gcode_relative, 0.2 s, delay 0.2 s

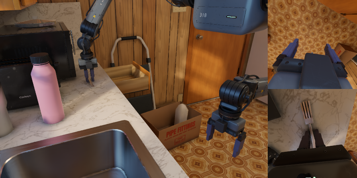R 505 -468 923, 0 0 -100, -98 22 0, 21. L 309 241 854, 0 0 -100, 0 -100 0, 94. Base. Camera 870 517 1343, -50 -75 -43, -82 57 -2

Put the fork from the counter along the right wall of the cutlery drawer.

T1 G91 G1 X1.0 Y0.5 Z3.1 A0.0 B0.0 C0.0 S0.1
